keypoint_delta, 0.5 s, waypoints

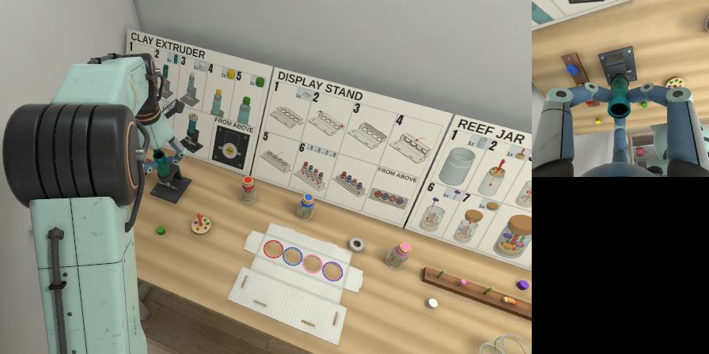R -232 641 537, 0 100 0, 43 0 -90, 23, tips 0 -21 132, 17 8 131, -17 9 131. Base. Camera 755, 3 79 61, 100 -4 0

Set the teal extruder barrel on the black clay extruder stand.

R501500501472501477529501522t500497500i503502500m497502500
